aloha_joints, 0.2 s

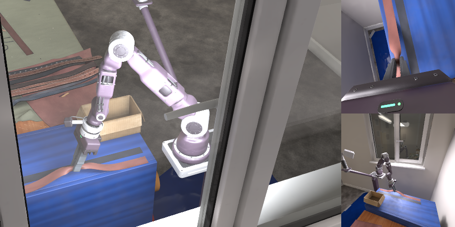R joints 33 41 11 132 -7 -11 -18, 454 -167 877, 34 0 -94, 0 -100 0, 13. Camera 796 1094 2198, -37 -68 -64, -90 42 8
[0.570, 0.712, 0.189, 2.305, -0.128, -0.186, -0.314, 0.11]

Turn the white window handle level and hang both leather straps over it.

[0.626, 0.534, 0.275, 2.294, -0.143, 0.009, -0.266, 0.00]
